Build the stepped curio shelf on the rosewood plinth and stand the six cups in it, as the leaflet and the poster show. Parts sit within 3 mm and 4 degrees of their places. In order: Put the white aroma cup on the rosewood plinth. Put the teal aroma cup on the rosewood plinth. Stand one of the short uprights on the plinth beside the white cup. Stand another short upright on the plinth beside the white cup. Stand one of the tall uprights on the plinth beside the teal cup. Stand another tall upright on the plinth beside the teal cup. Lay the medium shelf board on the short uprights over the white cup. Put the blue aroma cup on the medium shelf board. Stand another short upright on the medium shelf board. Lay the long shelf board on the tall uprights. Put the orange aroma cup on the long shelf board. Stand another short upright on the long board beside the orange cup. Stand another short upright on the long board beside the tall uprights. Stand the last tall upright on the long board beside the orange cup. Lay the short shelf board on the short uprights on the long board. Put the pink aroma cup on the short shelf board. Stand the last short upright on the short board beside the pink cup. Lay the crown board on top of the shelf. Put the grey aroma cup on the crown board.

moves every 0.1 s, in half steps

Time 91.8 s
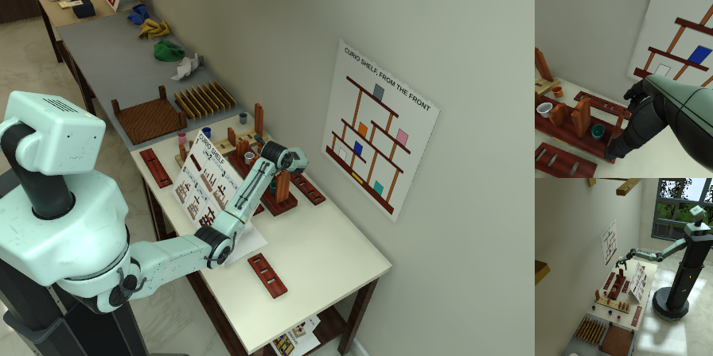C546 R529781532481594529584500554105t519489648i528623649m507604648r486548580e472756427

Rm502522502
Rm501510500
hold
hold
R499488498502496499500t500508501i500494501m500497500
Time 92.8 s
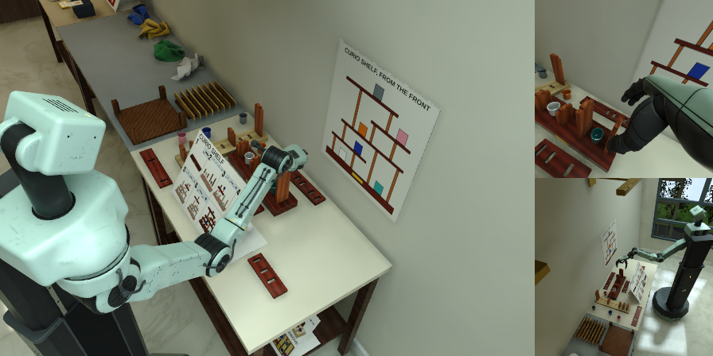C546 R528777530485593534573487567087t519504649i531609650m508612650r486548580e471760422

R498506490516472484500i500497500m500495500
R495508489514472485500t500503500i500501500m500499500
R496508491516472484500t500509500i500497500m500496500r500500498
R496508491516472484500t500501500i500499500r500501500
R495508489514472485500t500504500i500497500m500496500
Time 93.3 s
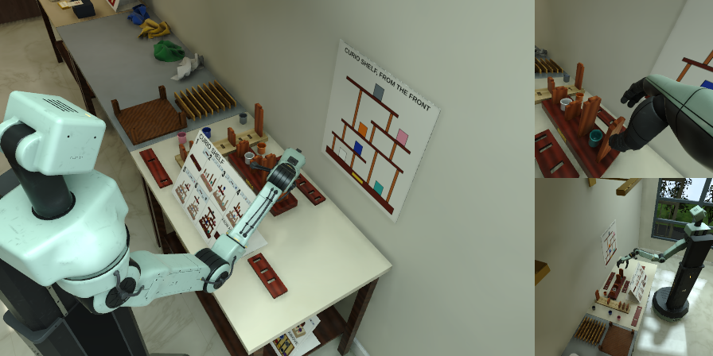C546 R527779528490589544549466580076t519511649i531605650m508607650r486548579e471766414

R496508491516472484500t500496500i500501500m500499500r500500501
R496510491516470484500
R496510488514470485500i500501500
R498508490516472484500
R498508490516472484500
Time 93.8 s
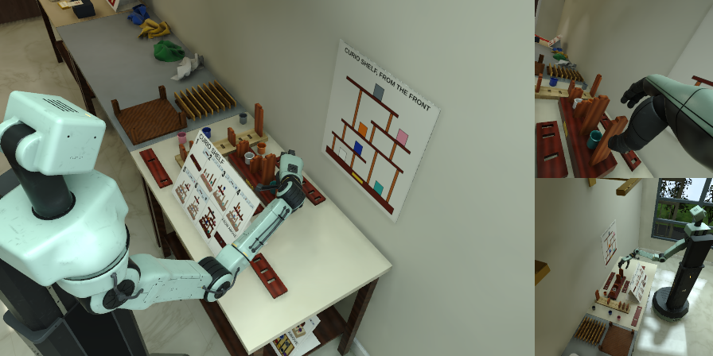C546 R526781526490584553519449584079t519507649i531606650m508605650r486548580e473769408

R496510491514472485500
R494508492515472482500
R488510494515470482500
R485510496514470485500
R476510500514470485500
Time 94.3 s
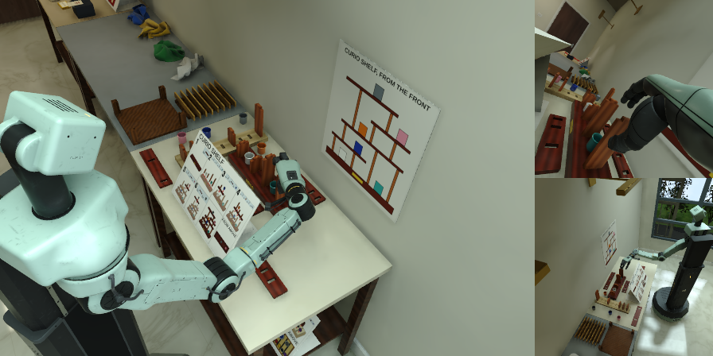C546 R524783524488578561490438578079t519507649i531606650m508605650r486548580e477767408

R463510506513472484500
R449510511513472484500
R437510517516470484500
R422510525514472485500
R411510530511474485500
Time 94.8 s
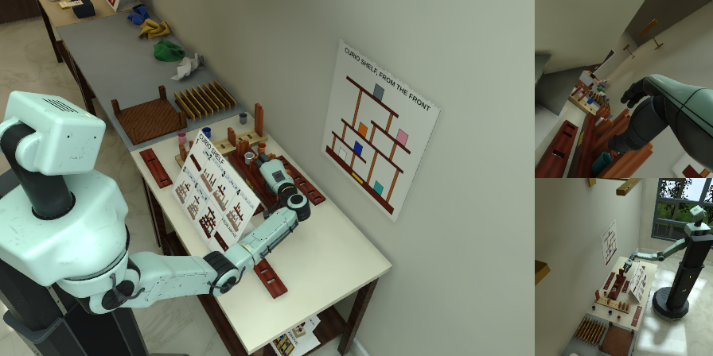C546 R508785529482571568458432560079t519507649i531606650m508605650r486548580e476765411

R411510530511478488500
R422508528509482491500
R442504518505488494500
R462502512504492495500
R482502505
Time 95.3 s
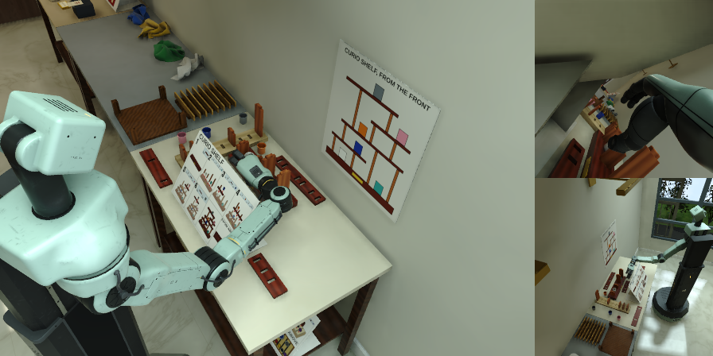C546 R489787535478568570443433547079t519507649i531606650m508605650r486548580e470765415

hold
R500500500
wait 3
R500504500
R500514500e500514500
R500530500e500532500
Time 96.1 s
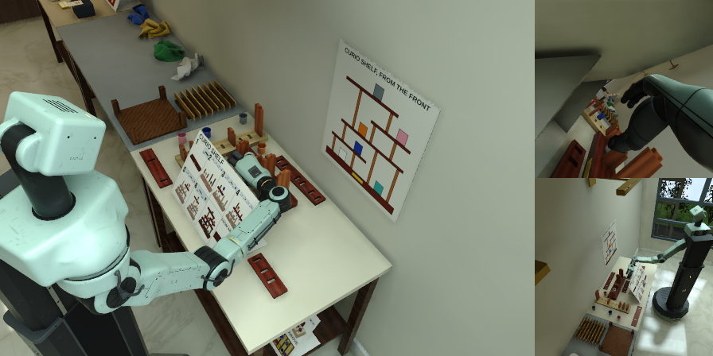C546 R488789536478568570443433547079t519507649i531606650m508605650r486548580e470766416

R500544500e500542500
R500552500e500542500
R500550500e500540500
R499540498e500540500
R499534498e500540500
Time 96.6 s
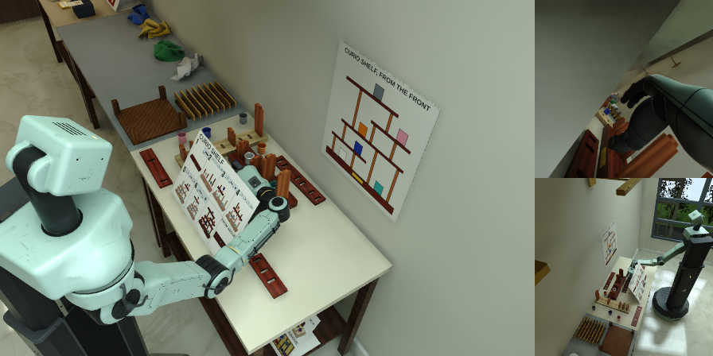C546 R488802536477568570443432547079t519507649i531606650m508605650r486548580e470778416

R500536500e500540500
R500540500e501540502
R500540500e500540500
R500530500e500540500
R500514500e500530500
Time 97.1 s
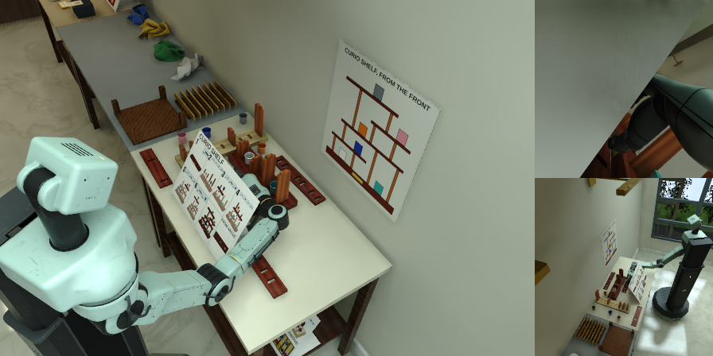C546 R488812536478568570443433547079t519507649i531606650m508605650r486548580e470789416

hold
hold
hold
hold
hold
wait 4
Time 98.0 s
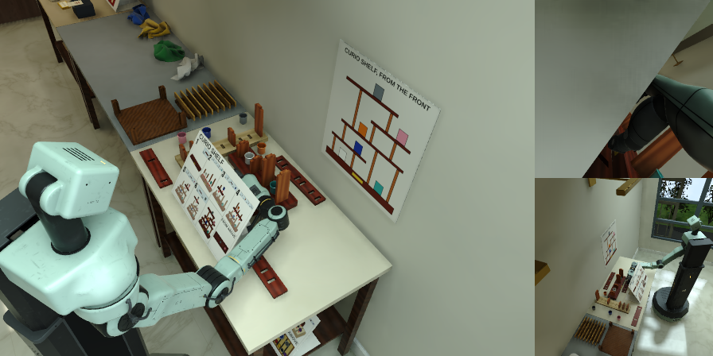C546 R488812536478568570443433547079t519507649i531606650m508605650r486548580e470790416

R501502502
R510514510
R517526517
R513526515
R505522507
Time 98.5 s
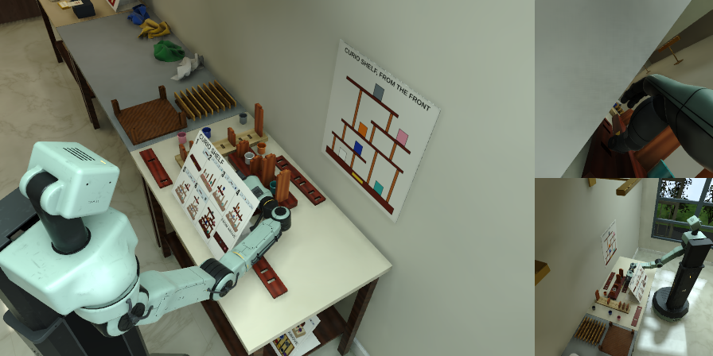C546 R491817539477568570443432547079t519507649i531606650m508605650r486548580e473786419

R500512500500500500500
hold
hold
hold
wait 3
R500504500
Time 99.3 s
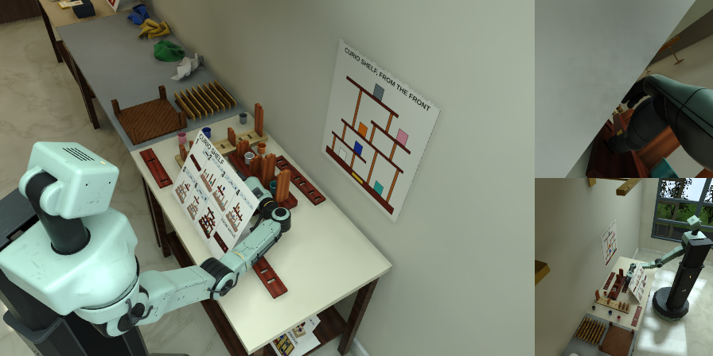C546 R491818539477568570443432547079t519507649i531606650m508605650r486548580e473786420

R500508500
R500508500
R502508499
R502510496
R504508492t501497500
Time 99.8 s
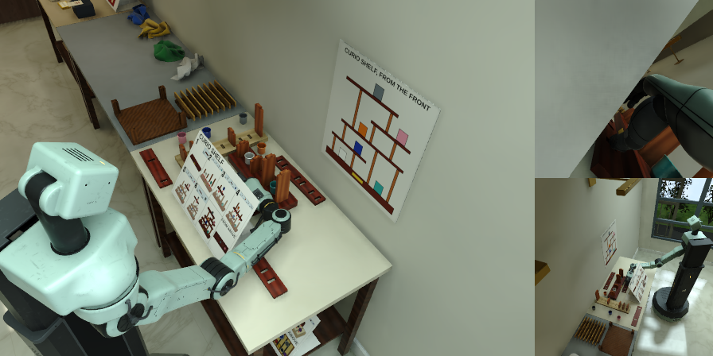C546 R491820538477568570443432547075t518511649i531606650m508605650r486548580e474785420

R506508491t501495500
R506508488t501493500
R512508479t502491499
R521508471t502490499
R527508462t503488499
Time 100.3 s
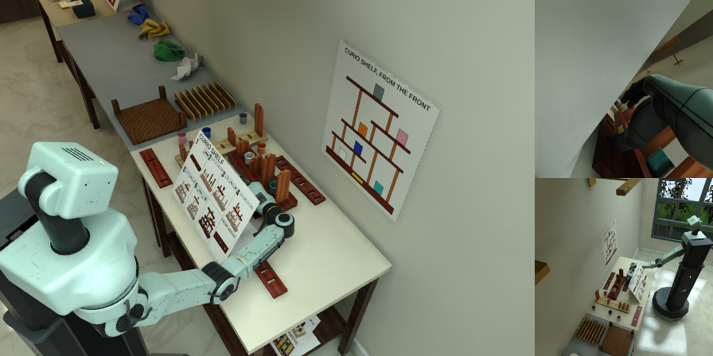C546 R495820533478568570443432547074t518513648i531606650m508605650r486548580e474787417

R530508455t503487500
R533508453t503486500
R533510450t503486499
R534510452t504485499
R533510453t504485499
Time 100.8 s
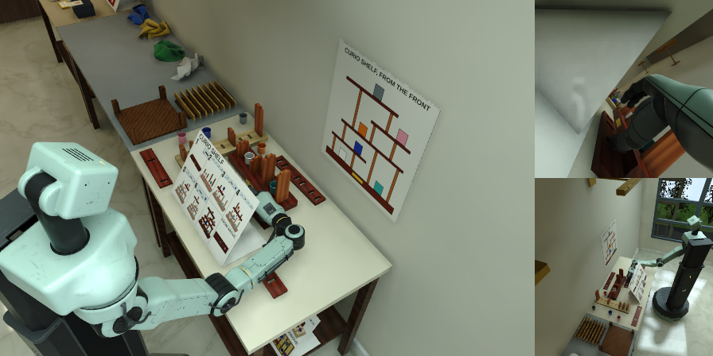C546 R503820521478567570443432547076t518510649i531606650m508605650r486548580e477791410

R532512451t504484499
R533512450
R533510450t505483498
R534510452t505483498
R534512452
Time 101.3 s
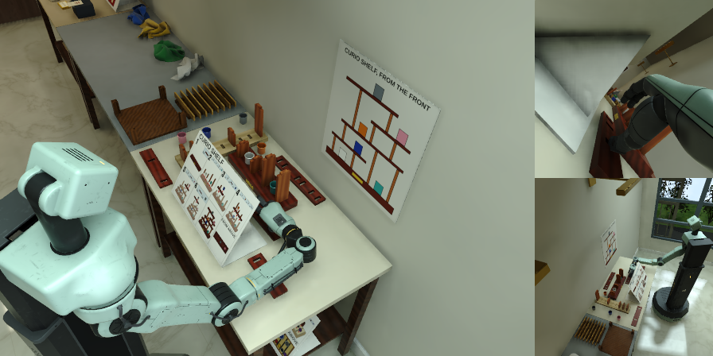C546 R512819508478567570442433546078t519508648i531606650m508605650r486548580e479793403

R533512450t505485498
R533512450
R533510450
R533510450
R533510450t504487498
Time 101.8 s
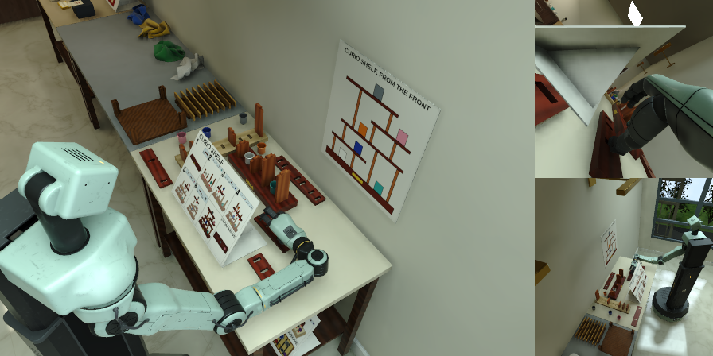C546 R520819495478567570443433547079t520507648i531606650m508605650r486548580e483793397

R533510453t505488498
R533510453t505489498
R534508452
R533508450t504489498
R532508451t503488498
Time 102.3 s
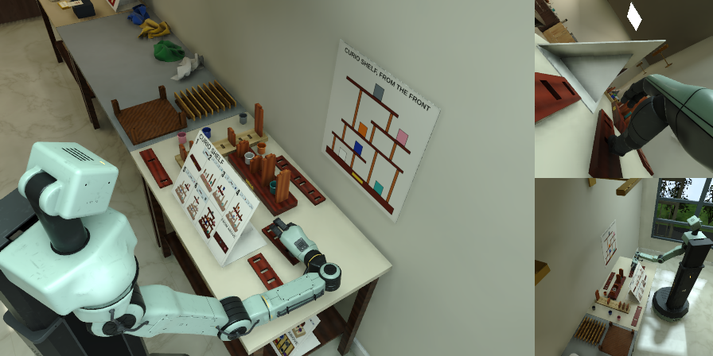C546 R528819483478567570443433547078t522508647i531606650m508605650r486548580e487793392

R533508453t502488499
R533508453t501486499
R533508450t501485499
R533508450t501485498
R533510453t502487498
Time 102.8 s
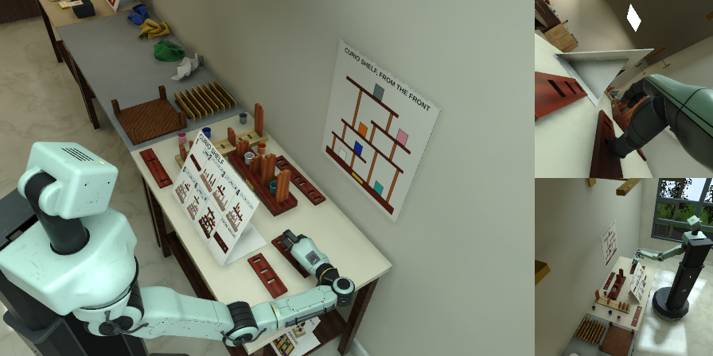C546 R538819470478567570443433546081t520506646i531606650m508605650r486548580e492790387

R527510459t502486498
R523508467t503487499
R513508481t503486499
Rt503485499
Rt503489499
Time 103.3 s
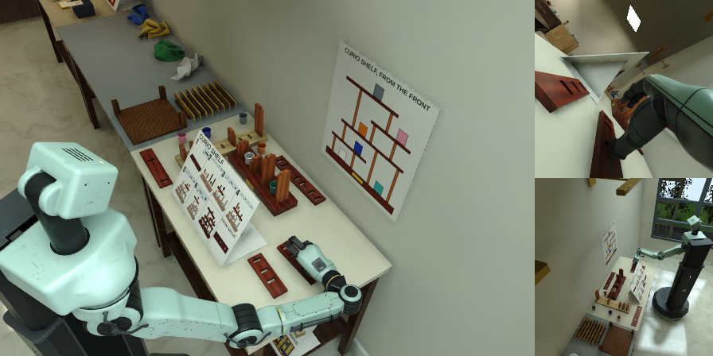C546 R541819464478568570442433547082t519504646i531606650m508605650r486548580e496788385

hold
Rt503488498
hold
R500500500500500500500t504489499
R502492499500500503500t504488499
R502486496501502504500t503491499
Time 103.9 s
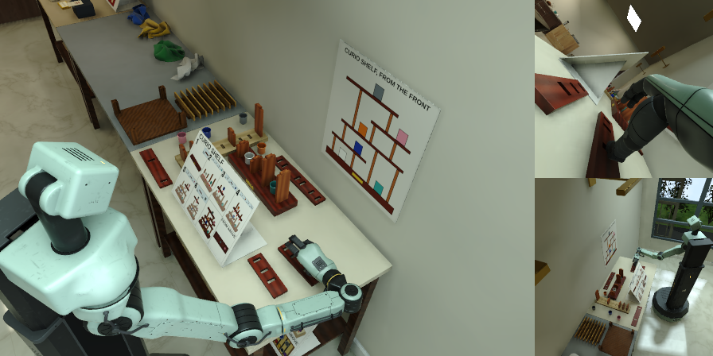C546 R541818464477568570443433547089t522497645i531606650m508605650r486548580e495788385

R502490496
Rt500498499
Rt499499500
Rt498502501
Rt497509503
Rt498511503
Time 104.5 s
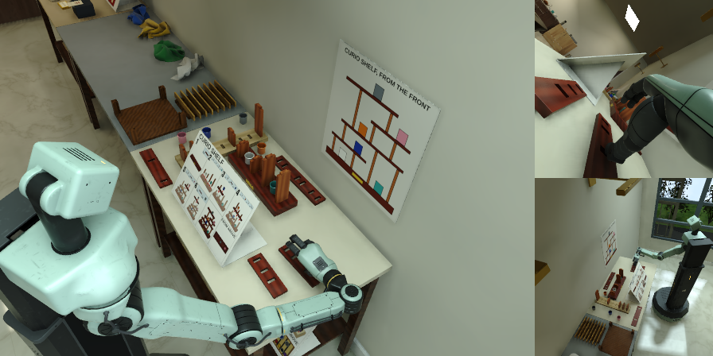C546 R542817464477567570444432547091t521495646i531606650m508605650r486548580e495789384

Rt499511502
Rt500508501
Rt500503501
R500500500497506502500
R499500498492514503500t500499500
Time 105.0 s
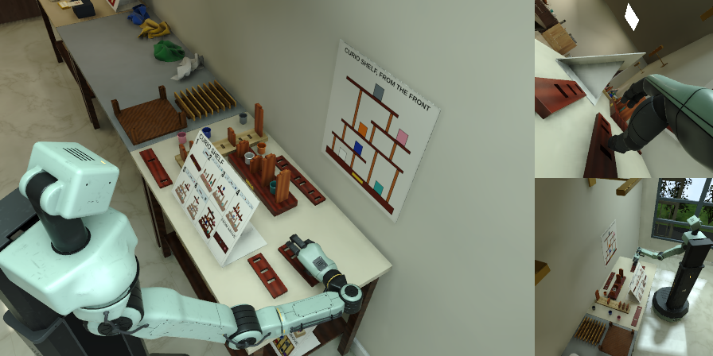C546 R542817464478568570445432549079t520507649i531606650m508605650r486548580e494789384

R499502498489520505500
R500502500486526508500
R500500500484530509500
R500500500484532509500
R500502500484532509500
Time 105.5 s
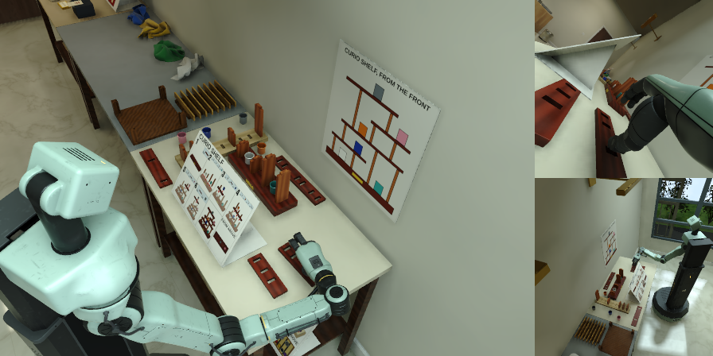C546 R542817464490577564465438570080t520507648i531606650m508605650r486548580e483799380

R502502499484532509500
R502502499486532508500
R501500502486532508500
R501500502484530509500
R503502500484530509500
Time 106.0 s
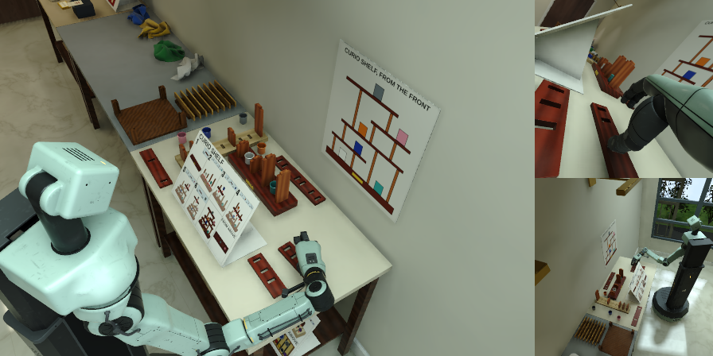C546 R543818463501585552494448585080t520507648i531606650m508606650r486548580e472805378

R503502500484532509500
R503502500484532509500
R501502502484530509500
R501500502483530507500
R501502502483532507500
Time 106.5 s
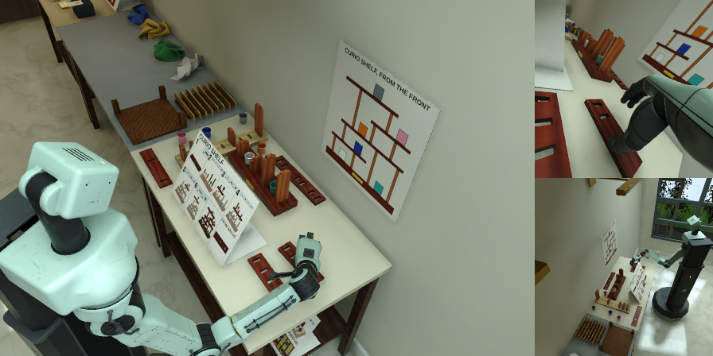C546 R544819463506593537524463590080t520507648i531606650m508606650r486548580e466808379

R503502500484532509500
R504502502484530509500
R504502502483530507500
R504502502483530507500
R504502502484530509500
